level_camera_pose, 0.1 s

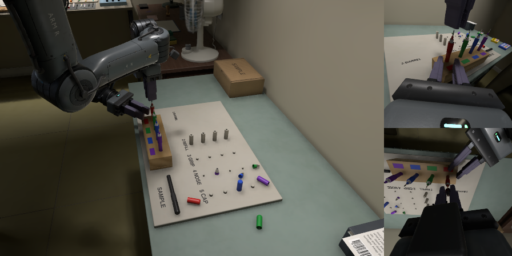R -136 467 805, 0 100 0, -48 0 88, 12. L -171 547 820, 89 20 -40, -41 0 -91, 26. Base. Camera 1409, 0 60 80, 100 0 0
R466617451500600500452500588012 L457637455589520460459500409026 B500500500

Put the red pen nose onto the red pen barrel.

R466617451500600500452500588008 L458637455
